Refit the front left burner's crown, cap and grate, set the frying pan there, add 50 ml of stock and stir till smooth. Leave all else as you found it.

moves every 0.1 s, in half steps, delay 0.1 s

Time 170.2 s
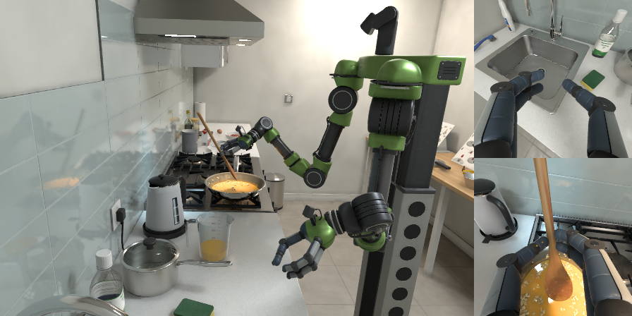C517 R487605625410543497485476596008t500485645i512510646m488511646e598629621 L532611414427550454452510587028t500523645i512478647m488478646e613630488

R549534374565450529500
R546534377563448530500
R545534382561446528500
R545534384561446528500
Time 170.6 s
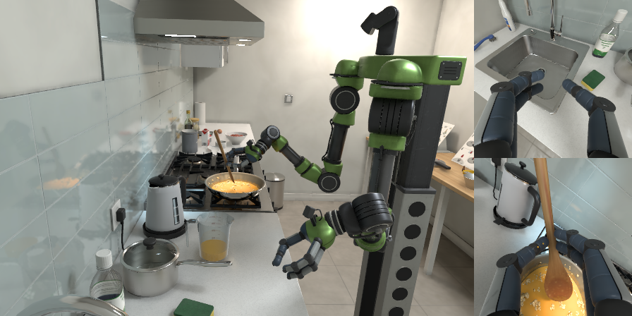C517 R494611605406530485469440574008t500485645i512510646m488511646e611631615 L532611414427550454452509587028t500523645i512478647m488478646e613630488

R544532386559444529500
R542530388559442529500
R541530391556440527500
R539530393556440527500
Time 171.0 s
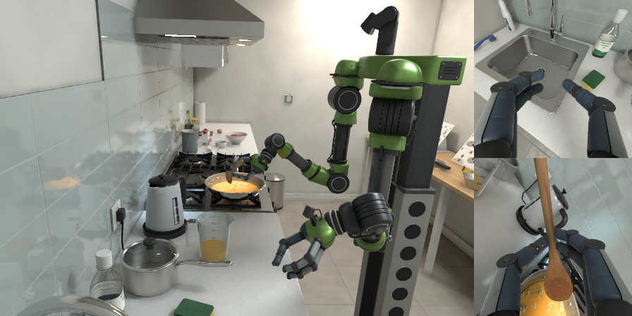C517 R501616586409523465464415539008t500485645i512510646m488511646e620631613 L532611414427550454452509587028t500523645i512478647m488478646e613630488

R539530393554438528500
R538528396553438530500
R538526396551436531500
R536526398551436531500
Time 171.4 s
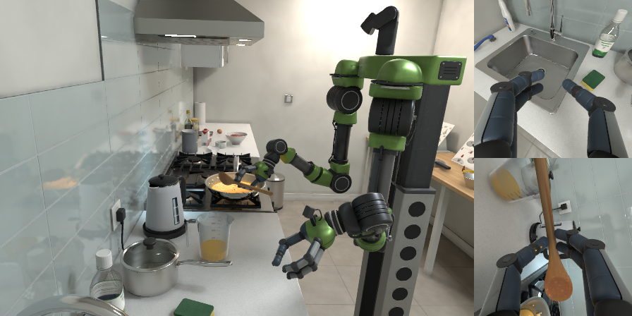C517 R508621568422523442472404499008t500485645i512510646m488511646e621631614 L532611414427550454452509587028t500523645i512478647m488478646e613630488

R536524398551436531500
R534524399551436531500
R534524399549436531500
R534524399549436531500
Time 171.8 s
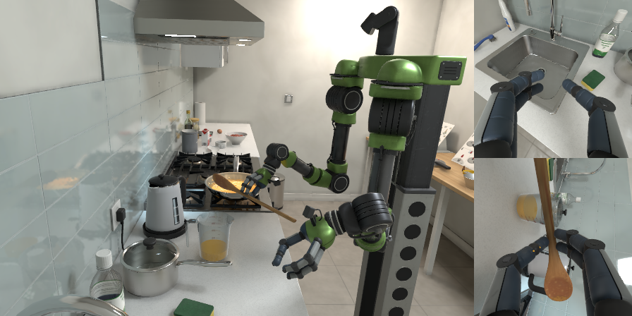C517 R514625550441530425495406466008t500485645i512510646m488511646e618631613 L532611414427550454452509587028t500523645i512478647m488478646e613630488

R535524401547436532500
R535522401547436532500
R535524401547436532500
R534522399549436531500
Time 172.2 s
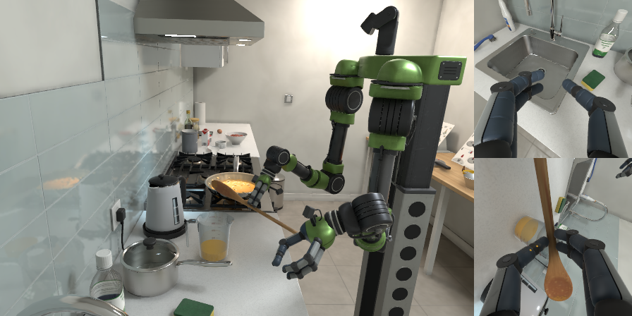C517 R519630534463543418527420446008t500485645i512510646m488511646e612631610 L532611414427550454452509587028t500523645i512478647m488478646e613630488

R534522399549436531500
R534520399549434529500
R532520399549434529500
R534520399550436527500
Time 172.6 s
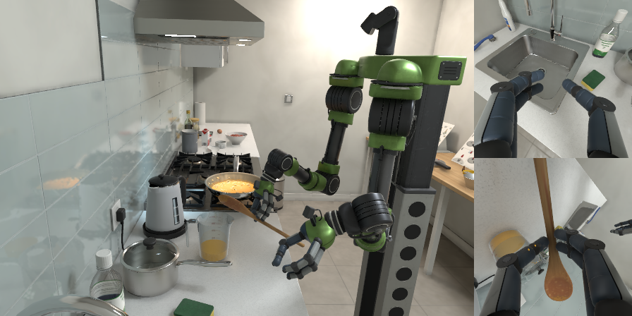C517 R526635515487563424564446444008t500485645i512510646m488511646e602629599 L532611414427550454452509587028t500523645i512478647m488478646e613630488

R534520399552436526500
R534520399552438526500
R534520399553438524500
R535520401555438521500
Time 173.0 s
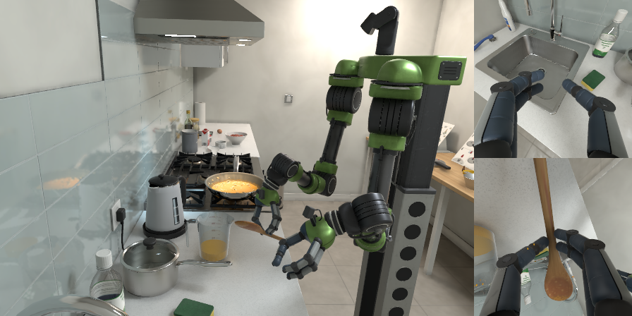C517 R531639499500582443587472460008t500485645i512510646m488511646e595624585 L532611414427550454452509587028t500523645i512478647m488478646e613630488

R533518403558440518500
R534518405560442516500
R532520407563444513500
R531526408560448510500
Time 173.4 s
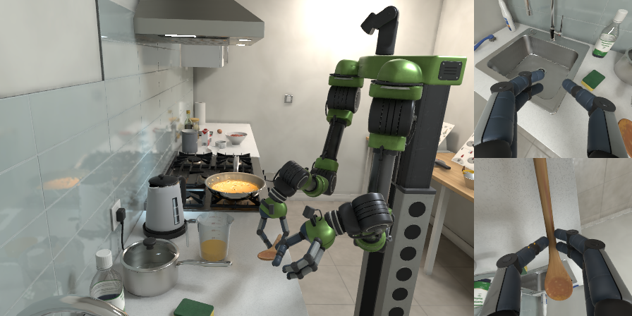C517 R536643485505595470598489482008t500485645i512510646m488511646e592618571 L532611414427550454452509587028t500523645i512478647m488478646e613630488

R530544406549460506500
R528566406532474504500
R523582426517486502500
R516586451
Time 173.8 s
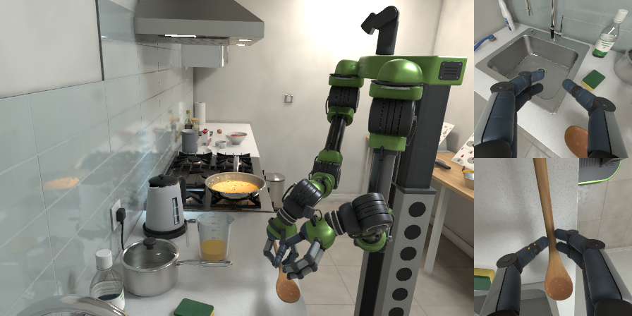C517 R541653469505600499600495502008t500485645i512510646m488511646e590600549 L532611414427550454452509587028t500523645i512478647m488478646e613630488

R509576477
R504560493
R502542501
R502526501
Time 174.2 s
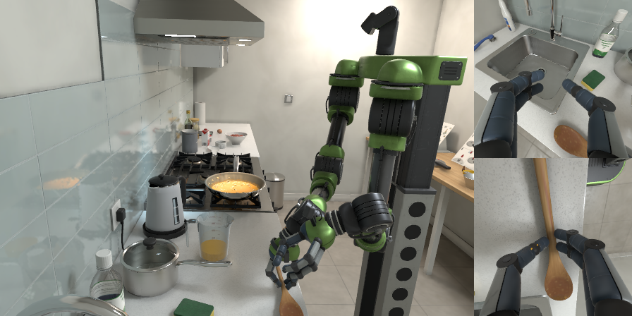C517 R542664465505600500600495503008t500485645i512510646m488511646e590596545 L532611414427550454452509587028t500523645i512478647m488478646e613630488

R502514501
hold
hold
hold
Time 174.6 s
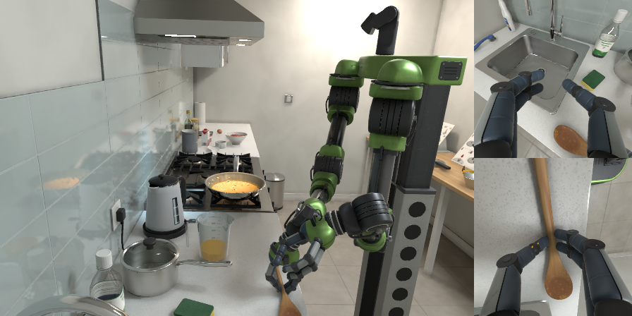C517 R542666465505600500600495503008t500485645i512510646m488511646e589596545 L532611414427550454452509587028t500523645i512478647m488478646e613630488

hold
hold
R501498504
hold
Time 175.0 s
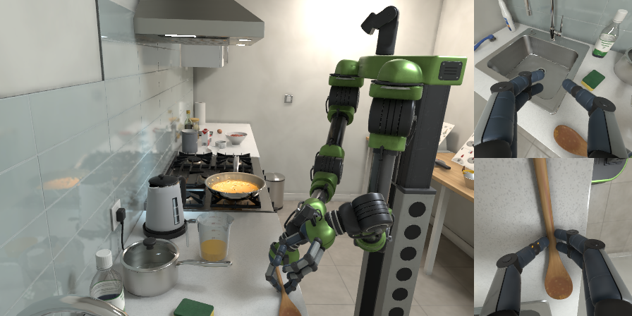C517 R542666465505600500600495503008t500485645i512510646m488511646e589596545 L532611414427550454452509587028t500523645i512478647m488478646e613630488

R499498504
R501498504
hold
hold
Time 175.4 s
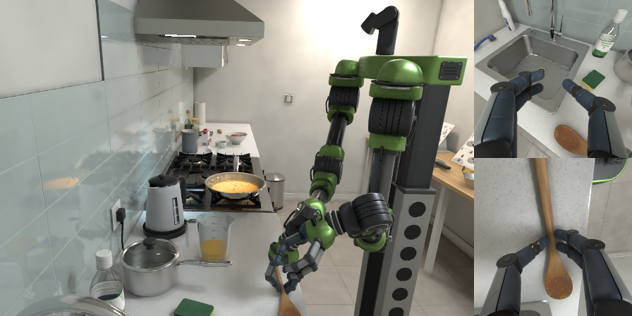C517 R542666465505600500600495503008t500485645i512510646m488511646e589596545 L532611414427550454452509587028t500523645i512478647m488478646e613630488

Rt500510496i500491496m500492497
Rt500501500i500499500m500499500
Rt500498500i500501500m500501500
Rt500497500i500503500m500503500
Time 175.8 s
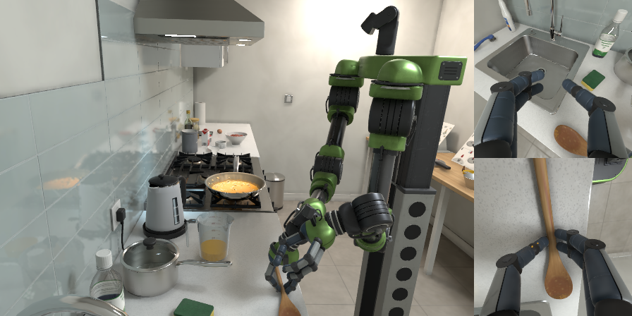C517 R542666465505600500600495503011t500484645i512511647m488512647e589596545 L532611414427550454452509587028t500523645i512478647m488478646e613630488

Rt500497500i500504500m500504500
Rt500492500i500511500m500509500
Rt500492500i500511500m500510500
Rt500494500
